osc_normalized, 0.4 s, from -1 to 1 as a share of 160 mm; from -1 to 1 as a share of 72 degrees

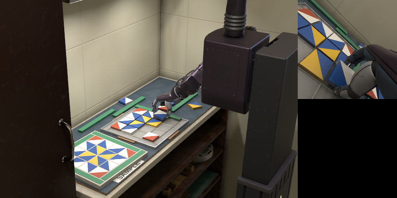R 431 -216 45, 17 0 -99, 99 0 17, 43, tips 12 11 104, 20 66 105, 5 66 105, -9 36 47, -18 35 43. Base. Camera -461 1261 933, 49 -76 -43, -84 -55 1

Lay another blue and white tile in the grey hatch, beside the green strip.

[0.004, 0.003, -0.019, 0.005, 0.000, -0.003, 0.31, -0.002, -0.006, 0.000, -0.001, 0.010, 0.005, 0.002, 0.007, 0.002, 0.000, 0.000, 0.000, 0.000, 0.000, 0.000, 0.000, 0.000, 0.000]
